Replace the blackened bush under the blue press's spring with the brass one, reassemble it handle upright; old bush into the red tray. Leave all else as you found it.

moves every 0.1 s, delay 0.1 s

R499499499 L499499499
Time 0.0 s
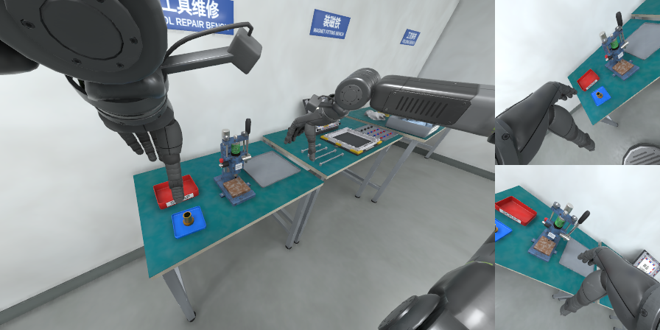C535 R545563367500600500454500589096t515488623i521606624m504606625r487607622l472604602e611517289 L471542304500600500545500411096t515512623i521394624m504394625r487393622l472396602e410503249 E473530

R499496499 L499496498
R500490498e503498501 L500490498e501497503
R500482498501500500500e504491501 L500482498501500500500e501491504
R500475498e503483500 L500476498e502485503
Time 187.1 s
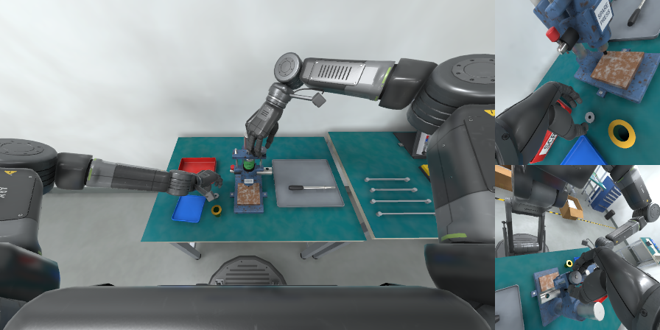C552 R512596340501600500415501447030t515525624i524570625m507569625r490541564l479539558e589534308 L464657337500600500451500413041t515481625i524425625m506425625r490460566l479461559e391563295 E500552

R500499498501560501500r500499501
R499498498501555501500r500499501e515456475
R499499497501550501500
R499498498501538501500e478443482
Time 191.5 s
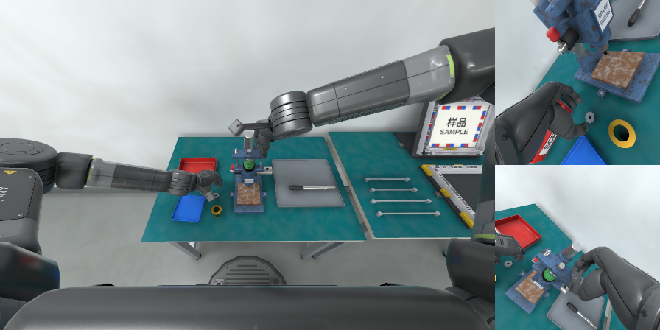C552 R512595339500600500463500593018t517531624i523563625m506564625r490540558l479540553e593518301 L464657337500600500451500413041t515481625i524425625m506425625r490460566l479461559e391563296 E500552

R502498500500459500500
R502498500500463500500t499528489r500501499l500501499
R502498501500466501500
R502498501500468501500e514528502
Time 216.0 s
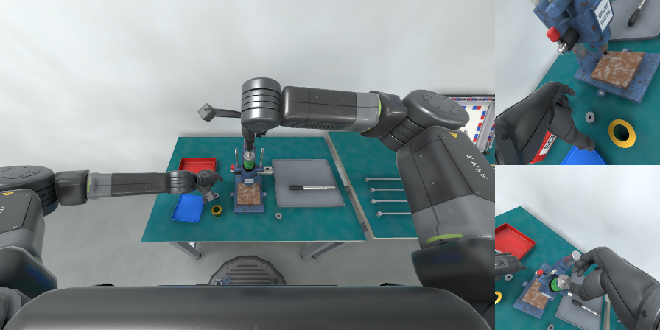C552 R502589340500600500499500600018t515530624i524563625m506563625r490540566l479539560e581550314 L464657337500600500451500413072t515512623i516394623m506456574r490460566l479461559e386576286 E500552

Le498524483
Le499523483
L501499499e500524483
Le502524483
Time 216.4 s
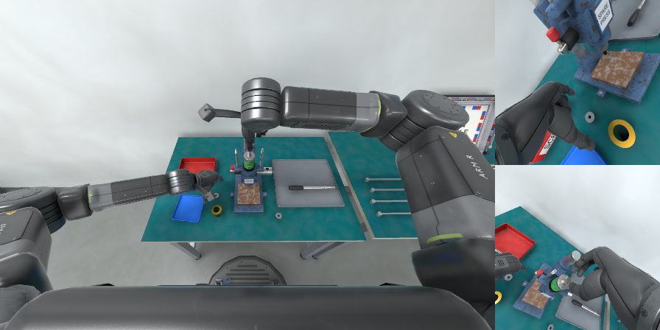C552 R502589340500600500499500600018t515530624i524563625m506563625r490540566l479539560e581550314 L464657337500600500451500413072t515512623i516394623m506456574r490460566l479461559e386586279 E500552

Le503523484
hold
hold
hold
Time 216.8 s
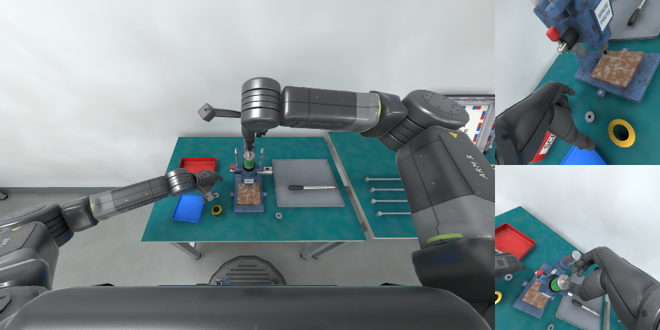C552 R502589340500600500499500600018t515530624i524563625m506563625r490540566l479539560e581550314 L464657337500600500451500413072t515512623i516394623m506456574r490460566l479461559e386591275 E500552

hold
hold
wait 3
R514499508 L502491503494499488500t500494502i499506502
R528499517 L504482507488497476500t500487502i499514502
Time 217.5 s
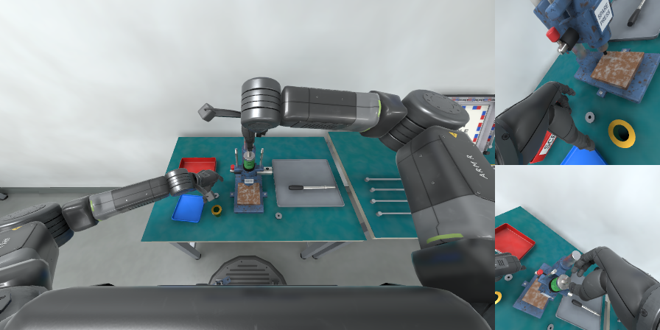C552 R503589341500600500499500600018t515530624i524563625m506563625r490540566l479539560e583550313 L465656337506600497451500413070t515511623i515396624m506456574r490460566l479461559e386590275 E500552

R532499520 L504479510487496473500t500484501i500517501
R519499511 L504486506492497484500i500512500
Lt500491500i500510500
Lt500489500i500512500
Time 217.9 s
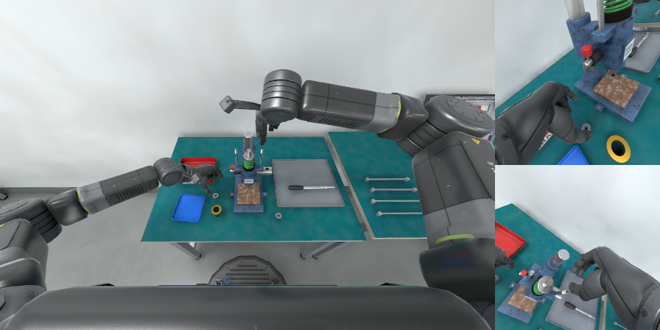C552 R511589346500600500499500600018t515530624i524563625m506563625r490540566l479539560e590551310 L466651340530594486454501411046t515496624i515412625m506456574r490460566l479461559e383586275 E500552

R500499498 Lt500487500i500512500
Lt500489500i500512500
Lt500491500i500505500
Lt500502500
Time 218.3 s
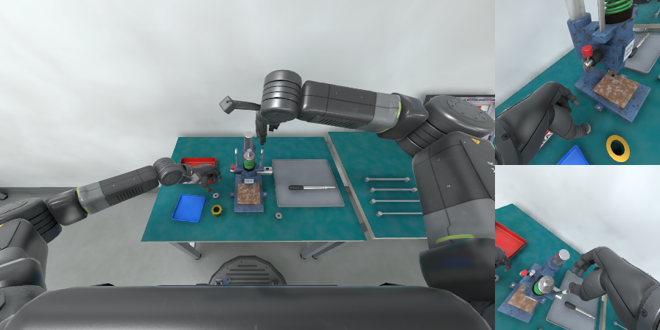C552 R511589346500600500499500600018t515530624i524563625m506563625r490540566l479539560e590551310 L466651340530594486455501411024t515481625i515428626m506456574r490460566l479461559e383586275 E500552

Lt501487497i502516496m500500498r500500499l500500499
R502499499t500498500i500502500m500502500 L500498498t500501500i500497500m500501500r499500500l500500501
R520497498t500493500i500507500m500507500 L484496487501494504500t500507500i500488500m500500501
R544495497t500490500i500511501m500511500 L463492472502487509500t500518501i499478502m500500501r500500501l500500501
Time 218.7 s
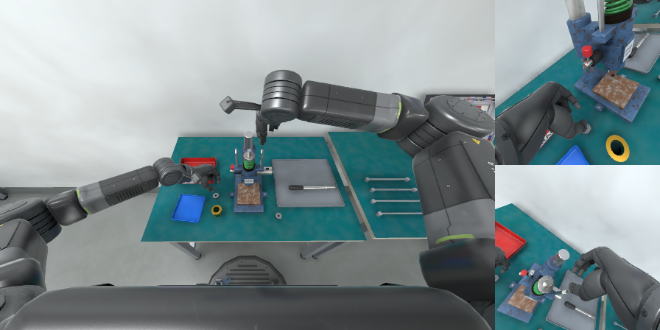C552 R514589346500600500499500600023t515528625i524566625m506566625r490540566l479539560e593551309 L464650338528595486457500410022t515480624i516427625m506457574r490460566l478461560e382586273 E500552

R559494495 L451490461503482513500t500516500i500484500
R562494494t500495500 L450489459503481513500i500491500
R562494496i500501500e548497459 L450491459503482513500
R561494497 L450493460502483512500
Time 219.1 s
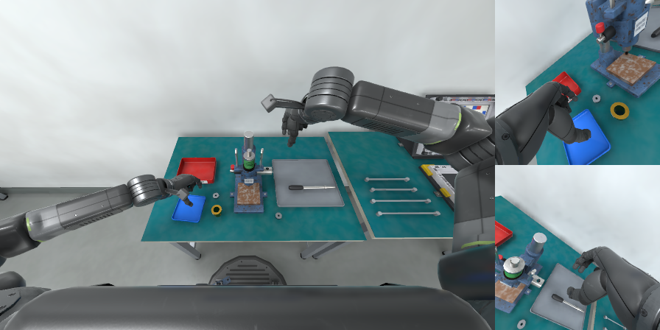C552 R538587345500600500499500600040t515520625i524574626m506575625r490540566l479539560e613552295 L442647323513599496482499402046t515495624i515411625m506457574r490460566l478461560e370577256 E500552

R561494498 L453497457502484511500
R561496497 L458501453501486509500
R561494497 L465506448501489506500
R560495497 L470510445500491503500
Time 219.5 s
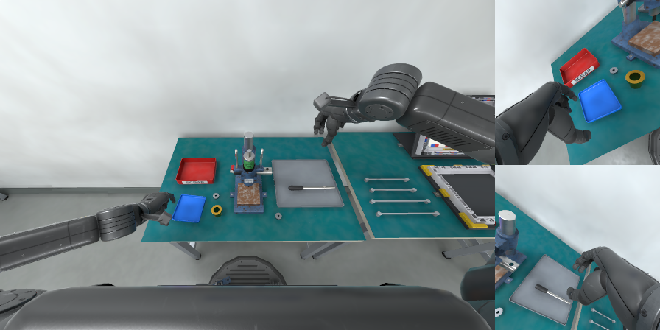C552 R563586344500600500499500600040t515519625i524574626m506575625r490540566l479539560e628552275 L424648304501600500502500400047t515496624i515411625m506457574r490460566l478461560e364564242 E500552

R561495497 L473514442500493502500
R559495497 L475516441500494501500
R541496498 L478518442500494500500
R518498500 L479519444499494500500
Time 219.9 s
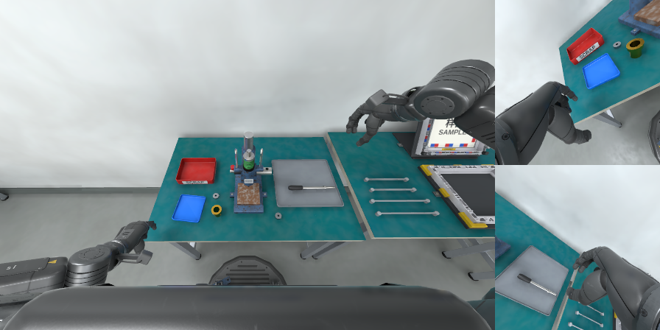C552 R586584343500600500499500600040t515519625i524574626m506575625r490540566l479539560e635551259 L414654280500600501512501401047t515496624i515411625m506457574r490460566l478461560e362552237 E500552

L485524451499494500500
L492530459500494500500
L502539467500494500500
L509545474500494500500
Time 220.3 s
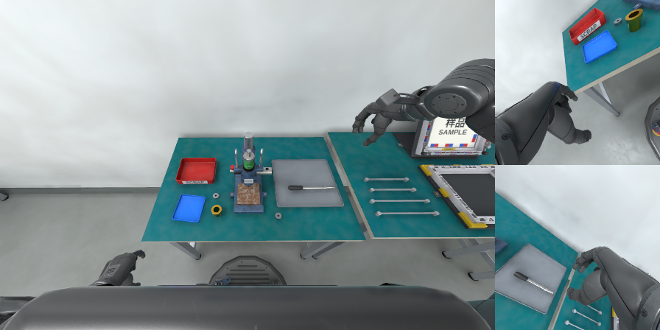C552 R586584343500600500499500600040t515519625i524574626m506575625r490540566l479539560e635551258 L410667261500600501520501402047t515496624i515411625m506457574r490460566l478461560e363560235 E500552

L518552482499493500500e513562498
L524556488499493500500e519566500
L527558493500493500500
L527558492500493501500
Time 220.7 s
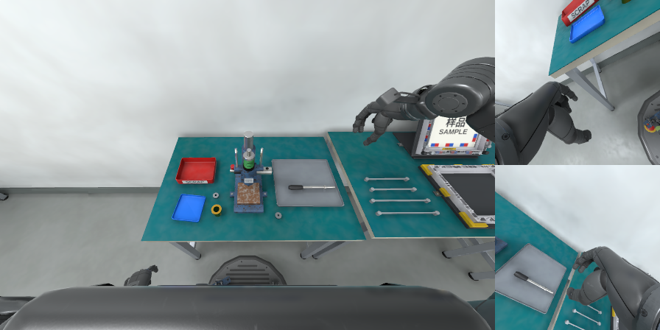C552 R586583343500600500499500600040t515519625i524574626m506575625r490540566l479539560e635551258 L419689255501600500529500404047t515496624i515411625m506457574r490460566l478461560e371586234 E500552

L527559492500493501500
L527558493499494500500
L519539495499496500500e528534498
L508516499
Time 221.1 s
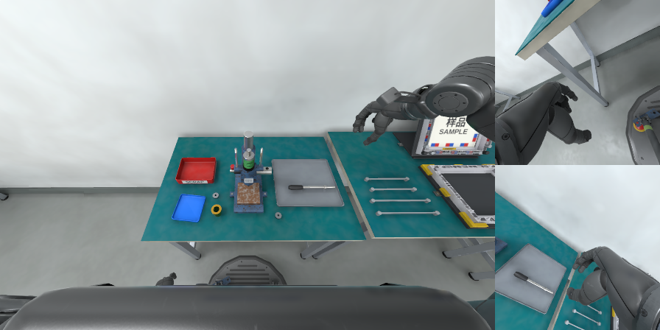C552 R586583343500600500499500600040t515519625i524574626m506575625r490540566l479539560e635551259 L429711252500600500537500407047t515496624i515411625m506457574r490460566l478461560e385606231 E500552

hold
hold
hold
hold
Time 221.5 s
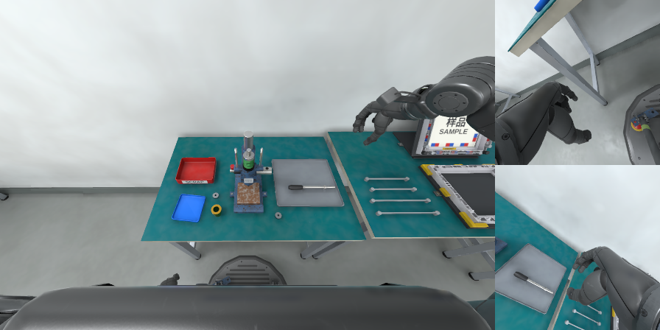C552 R586583343500600500499500600040t515519625i524574626m506575625r490540566l479539560e635551259 L429712252500600500538500407047t515496624i515411625m506457574r490460566l478461560e385607232 E500552

R499500501
R498501503 L499500501
hold
hold
hold
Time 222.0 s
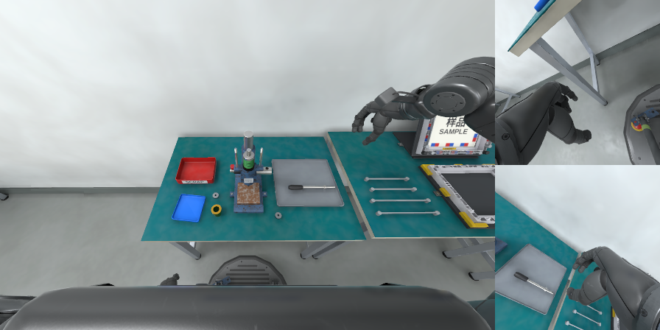C552 R586583344500600500499500600040t515519625i524574626m506575625r490540566l479539560e635551259 L429712252500600500538500407047t515496624i515411625m506457574r490460566l478461560e385607232 E500552

hold
R500501501 L499501500
R500505501e500504500 L500505500e501504491
R499510501e500513501 L500510500e501510484
R499516501e500522502 L500516500e500516483
R499521501e500527502 L500520500e501520485
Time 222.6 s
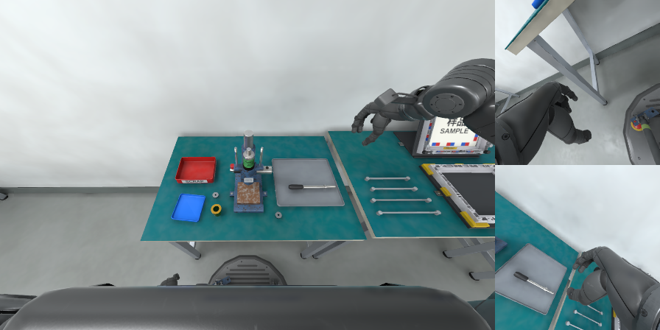C552 R586584343500600500499500600040t515519625i524574626m506575625r490540566l479539560e635553259 L429712252500600500538500407047t515496624i515411625m506457574r490460566l478461560e385608227 E500552

R500525502e500529502 L500524500e503522485
R500528502e500528501 L500527500e505523486
R500526501e500527501 L500525500e504523489
R499522501e501525502 L500521501e502521492
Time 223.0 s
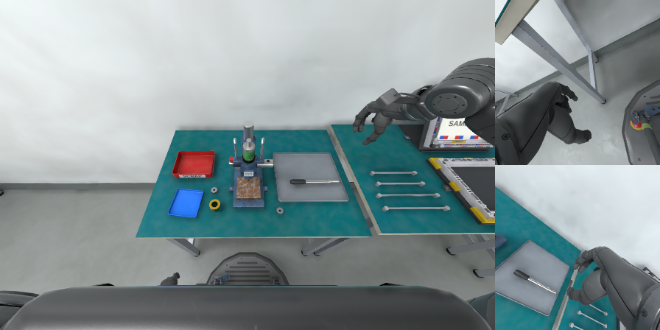C553 R586585342500600500499500600040t515519625i524574626m506575625r490540566l479539560e635555257 L429714249500600500538500407047t515496624i515411625m506457574r490460566l478461560e387608219 E500552

R499521501e500524502 L499520501e501520493
R500523502e501524502 L500522500e502521493
R500523502499500500500e501525502 L500522500e503522493
R500521501e501525503 L500521500499500500500e502521494
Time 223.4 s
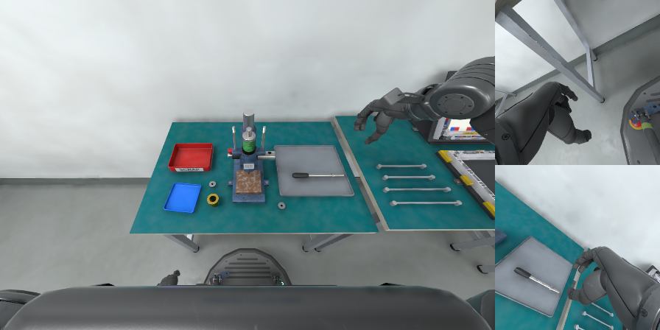C555 R586585338500600500499500600040t515519625i524574626m506575625r490540566l479539560e635555255 L429713246500600500538500407047t515496624i515411625m506457574r490460566l478461560e388606213 E500552

R499521501e501525502 L500521500e502521495
R500522501e501524501 L500522500e503521495
R500521501e501523502 L500520500e503520495
R500521501e501522502 L499520501e502519495
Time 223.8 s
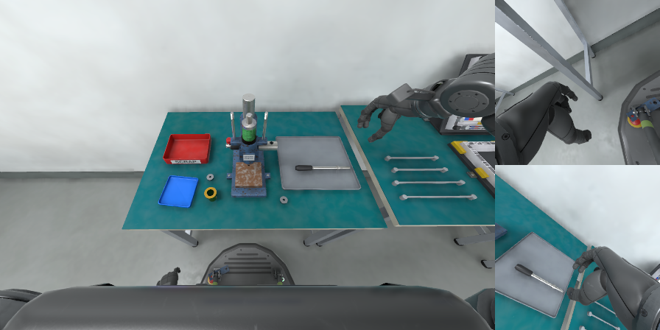C557 R586584334500600499499501600040t515519625i524574626m506575625r490540566l479539560e636555251 L429712241500600499538499407047t515496624i515411625m506457574r490460566l478461560e389605206 E500552

R499521501e501523502 L500520500e503520495
R499520501e501523502 L500521501e503520495
R499521501e501523502 L500520500e503520495
R499522501e501523502 L500522501e504520494
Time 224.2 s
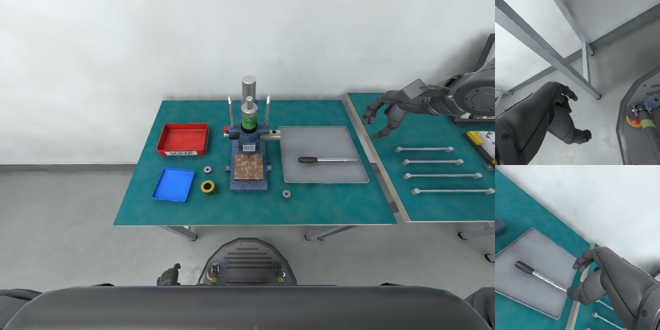C559 R586582329500600499499501600040t515519625i524574626m506575625r490540566l479539560e636554247 L429710236500600499538499407047t515496624i515411625m506457574r490460566l478461560e390602199 E500552

R500520501e501522502 L500521501e505520494
R500519501e502522501 L500521501e505519493
R500517500e501522502 L500517502e504517492
R499513500500500500500e501522503 L500514501501499500500e503515491
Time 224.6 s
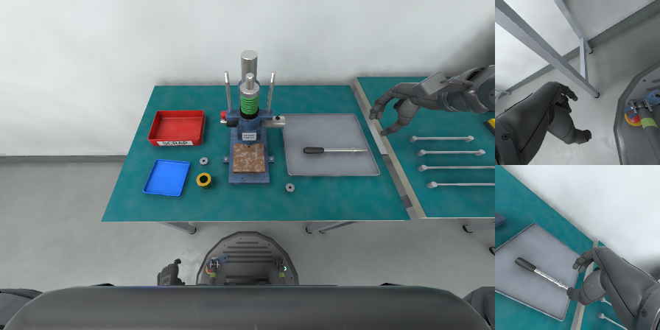C562 R586579323500600500499500600040t515519625i524574626m506575625r490540566l479539560e637552242 L429707230500600499538499407047t515496624i515411625m506457574r490460566l478461560e392599190 E500552

R499506500e501514502 L499508502e505508490
R499500500501500500500e500506500 L499503502501500500500e506502491
R500498500e500500498
hold
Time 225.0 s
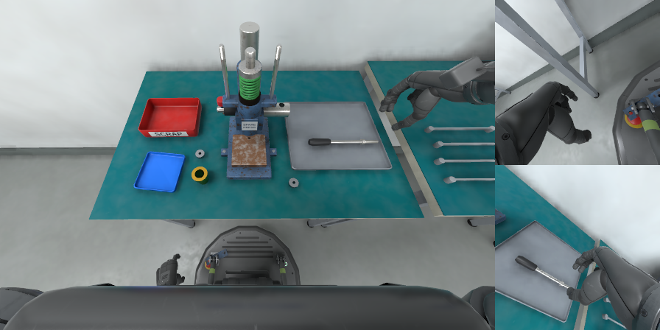C564 R586575319500600501499499600040t515519625i524574626m506575625r490540566l479539560e637550238 L429704227500600500538500408047t515496624i515411625m506457574r490460566l478461560e394595183 E500552

L500500500
hold
Li500499500
Lt500503500i501496500m500500506
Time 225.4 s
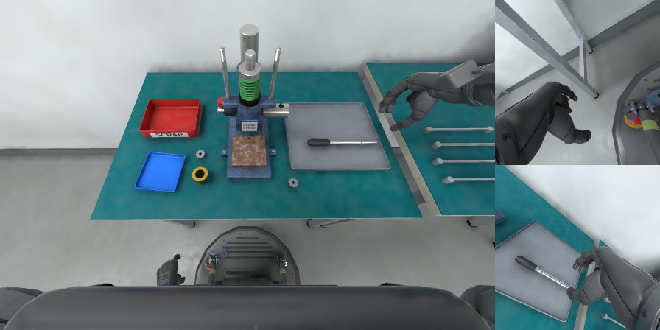C564 R586575319500600501499499600040t515519625i524574626m506575625r490540566l479539560e637550238 L429704227500600500538500408047t515496624i515411625m506457574r490460566l478461560e394595183 E500552

Lt500508501i504490501m499495526
Lt500513500i506486500m499471545
Lt500513498i507489498m497447541
Lt500508498m501446523
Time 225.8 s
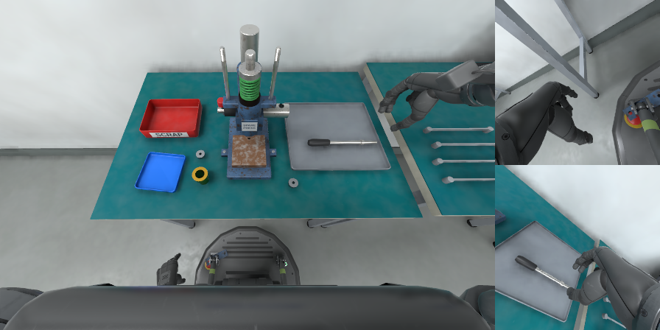C564 R586576319500600501499499600040t515519625i524574626m506575625r490540566l479539560e637550238 L429704227500600500538500408072t515507625i520398625m503441613r490460566l478461560e394595183 E500552

Lm503467505
Lm502484500
hold
hold
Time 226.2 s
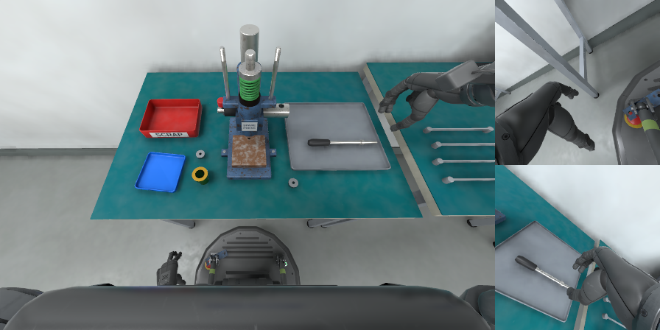C564 R586576319500600501499499600040t515519625i524574626m506575625r490540566l479539560e637550238 L429704227500600500538500408096t515512623i523399626m506395626r490460566l478461560e394595183 E500552

hold
L517505506t500492502i500501500m500504500
L534509512500499500500t500486502i500507500m500510500
L544511515500498500500t500485501i501508500m500511500
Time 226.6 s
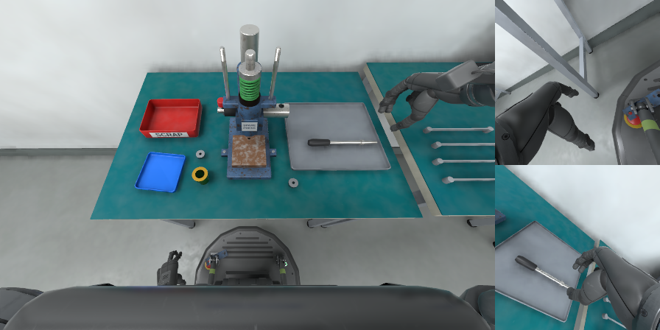C564 R586576319500600501499499600040t515519625i524574626m506575625r490540566l479539560e637550238 L434706229500600500538500408094t515508624i523401627m506396626r490460566l478461560e399599183 E500552

L542510515t500489500i501506499m500511500
L542510514499498500500t500492500i500507499m500511500
L542510514t500489499i500509499m500511499e533524506
L540512513i500510500m500512500e532522509
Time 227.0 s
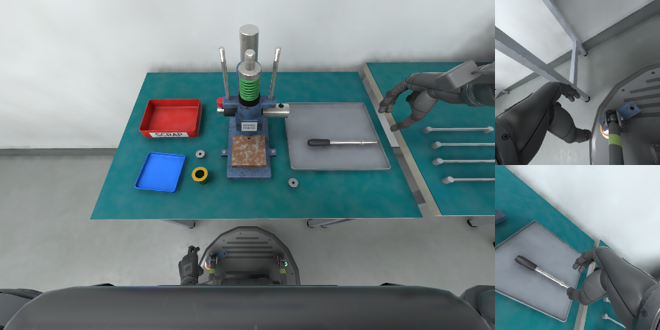C564 R586576319500600501499499600040t515519625i524574626m506575625r490540566l479539560e637550238 L451710234500600500541500409067t515493625i524412626m506411626r490460566l478461560e413609183 E500552

L535514512500499500500t500497500i500501500m500502500l501500499e531520510
L528518508t501479497i499511499m500511498r500500498l501500498
L522522504t500498500i500504500m500503500r500500499l501500500
L518523502500500499500t501486498i500509499m500510499r500500499l500500499
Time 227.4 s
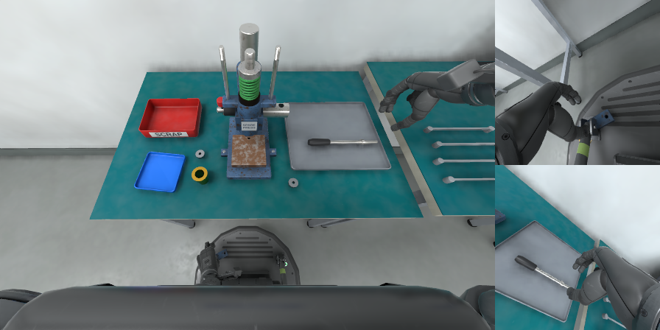C564 R586575319500600501499499600040t515519625i524574626m506575625r490540566l479539560e637550238 L465717238499600500542500409040t515477624i523422625m506422624r490460565l479461559e425616188 E500552

L514522501t499509501i501498500m500498501r500500501l500500501
L508515500i500498500
hold
L500500500
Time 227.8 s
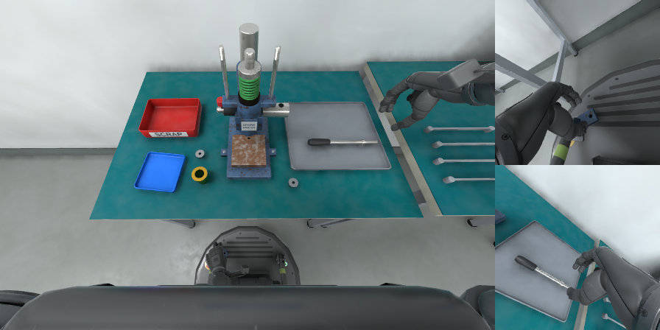C564 R585575319500600501499499600040t515519625i524574626m506575625r490540566l479539560e637550238 L470724239500600500542500409045t515483624i524422625m506422625r490460566l479461560e431619191 E500552

hold
hold
hold
L500508500
L500516500
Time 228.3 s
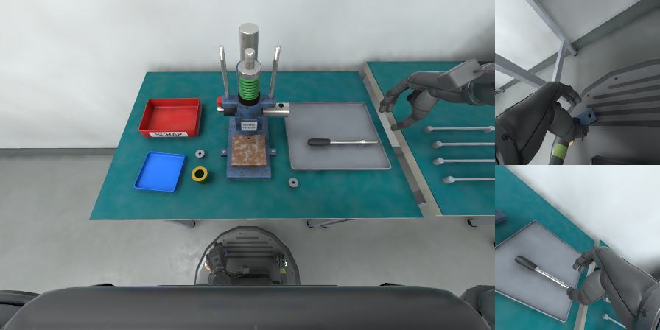C564 R585575319500600501499499600040t515519625i524574626m506575625r490540566l479539560e637550238 L470725239500600500542500409048t514484624i524422625m506421625r490460566l479461560e432620191 E500552

L500518500
L500515500
L500510500
L500507500
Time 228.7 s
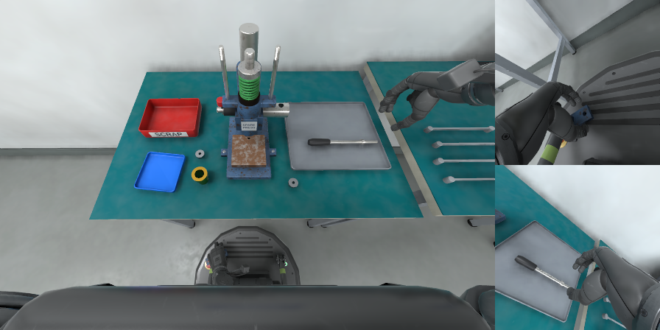C564 R585575319500600501499499600040t515519625i524574626m506575625r490540566l479539560e637550238 L470732238500600500542500409048t514485624i524422625m506421625r490460566l479461560e435622195 E500552

L501504500
hold
hold
hold
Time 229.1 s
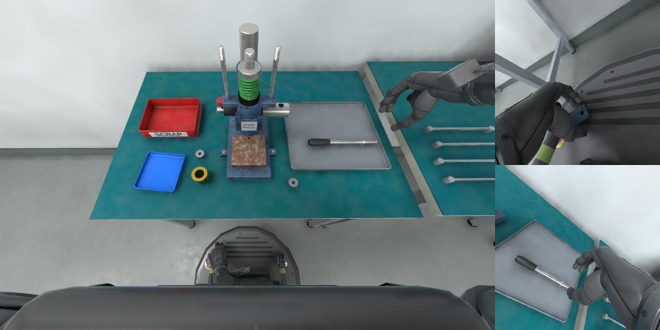C564 R585575319500600501499499600040t515519625i524574626m506575625r490540566l479539560e637550238 L470733238500600500542500409048t514485624i524422625m506421625r490460566l479461560e436623196 E500552

hold
hold
L499500499
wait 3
Lt501494500i500505500m500505500
hold
Li500505500m500505500
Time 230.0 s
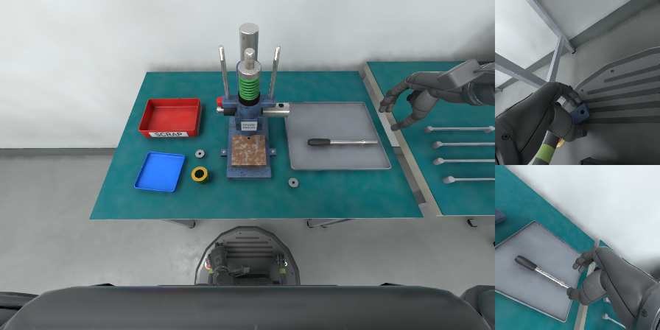C564 R585575319500600501499499600040t515519625i524574626m506575625r490540566l479539560e637550238 L470733238500600500542500409043t515482624i524424625m506424625r490460566l479461560e436622196 E500552

Lt500496500i500505500m500505500
Lt500496500i500505500m500505500
Li500505500m500505500
Lt500496500i500505500m500505500
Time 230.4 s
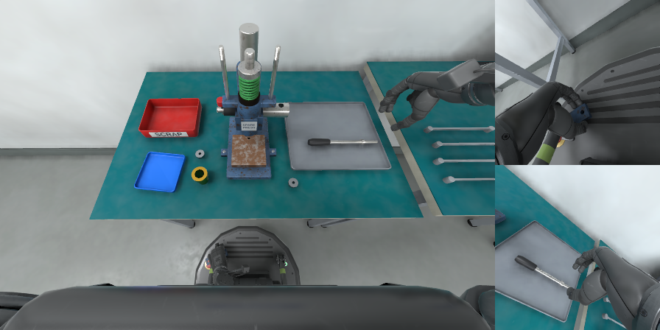C564 R585575319500600501499499600040t515519625i524574626m506575625r490540566l479539560e637550238 L470733238500600500542500409031t515477624i524430625m506430625r490460566l479461560e436622196 E500552

Lt500496500i500499500m501500500
Lt500497499i500501499m500502499
Lt500493498i500504499m500504498r500500498l500500498
Lt501489497i499507498m500507497r500500497
Lt501488498i499507499l501500497
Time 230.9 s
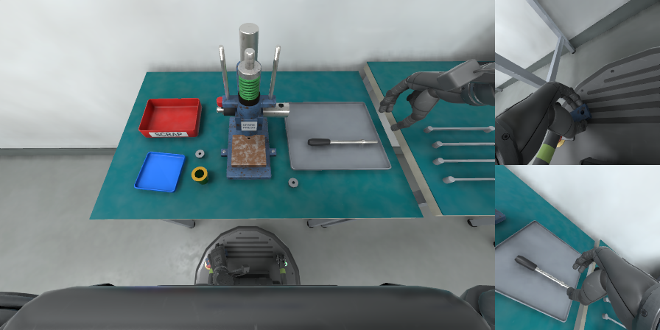C564 R585575319500600501499499600040t515519625i524574626m506575625r490540566l479539560e637550238 L470733238500600500542500409028t515475624i524432625m506431625r490460565l479461559e436622196 E500552

Lm500507498r500500497
Lt501489497r500500497l501500497
Lr500500497
Lr500500497l500500498
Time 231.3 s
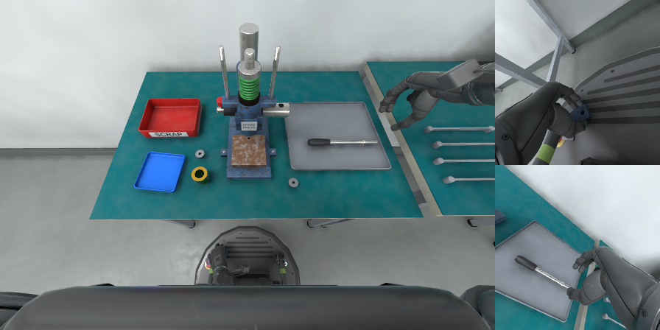C564 R585575319500600501499499600040t515519625i524574626m506575625r490540566l479539560e637550238 L470733238500600500542500409027t515474624i524432625m507432625r490460561l479461555e436622196 E500552

Lr500500497l500500498
L503500502
L508499504r500499498l500499498
L513499506
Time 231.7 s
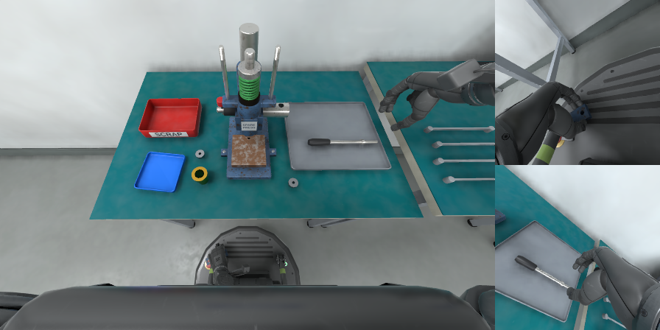C564 R585575319500600501499499600040t515519625i524574626m506575625r490540566l479539560e637550238 L471733239500600500542500409027t515475624i524433625m507432625r491460558l479460553e437623197 E500552

L515500507
L515499507m499506498r499499499l500499499
L514499507
L514500507
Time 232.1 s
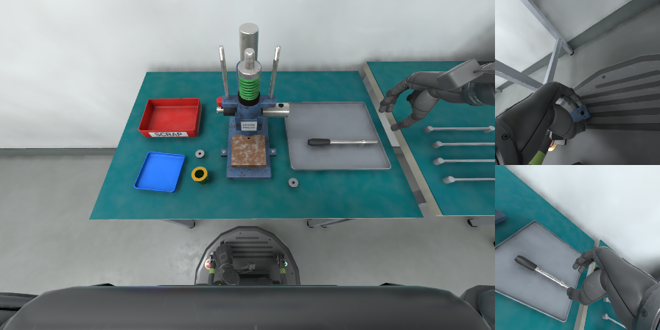C564 R585575319500600501499499600040t515519625i524574626m506575625r490540566l479539560e637550238 L477733241500600500542500409027t515475624i523433625m506432625r490459557l478459551e442624198 E500552

L514500507t503488497r500499499l500499499
L514499507
L514499507
L514500507
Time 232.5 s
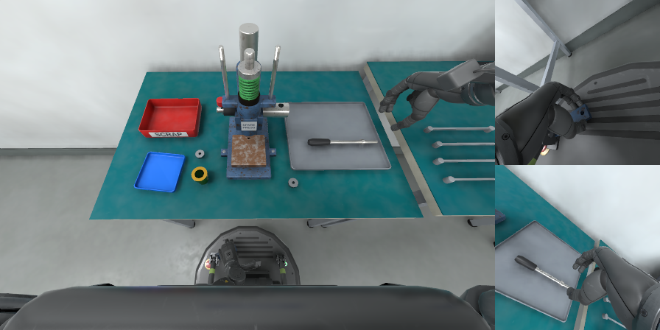C564 R585575319500600501499499600040t515519625i524574626m506575625r490540566l479539560e637550238 L483733244500600500542500409027t515475624i523433625m506432625r490458556l478458551e446625201 E500552

L514500506
L511499505
hold
hold
